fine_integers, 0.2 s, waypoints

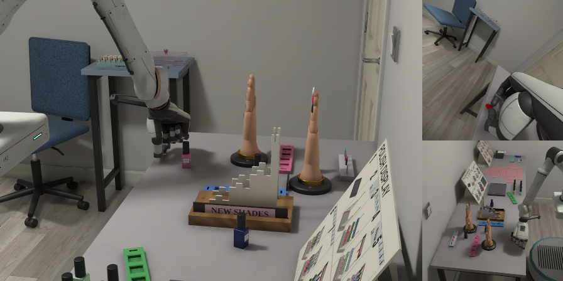R 432 400 6, 1 0 -100, 7 100 0, 0, tips 25 51 154, 26 80 156, 9 63 91, -14 60 81, -31 59 74. Base. Camera 857 -1181 627, -16 93 -33, 99 17 -1
43184,40011,581,1092,31286,43,0,2480,5119,15396,2586,8033,15593,929,6341,9120,-1449,5958,8149,-3086,5852,7403,0,0,0

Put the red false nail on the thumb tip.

42860,40059,480,1503,31291,160,0,2474,5365,15317,2582,7813,15480,929,6355,9129,-1474,5991,8106,-2993,5769,7467,20,-5,-2
